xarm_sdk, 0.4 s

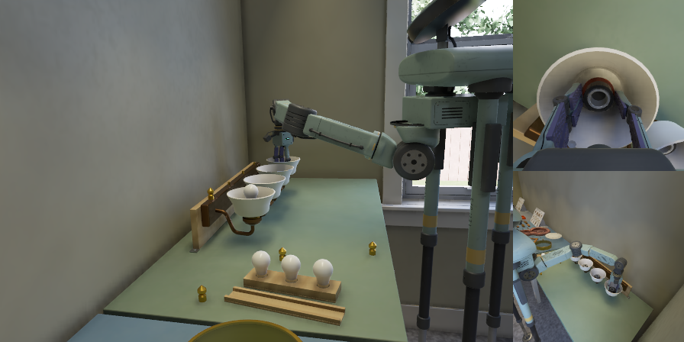R 569 -505 121, 0 0 -100, -43 90 0, 55. Base. Camera 678 1121 454, 0 -98 -21, -100 1 -5
arm.set_servo_cartesian([568.9, -505.2, 120.6, 179.9, -0.1, -154.4])
arm.set_gripper_position(389)
base.move(0.0, 0.0, 0.0)

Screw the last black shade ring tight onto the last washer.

arm.set_servo_cartesian([569.2, -505.0, 120.1, 179.9, -0.1, -154.1])
arm.set_gripper_position(277)
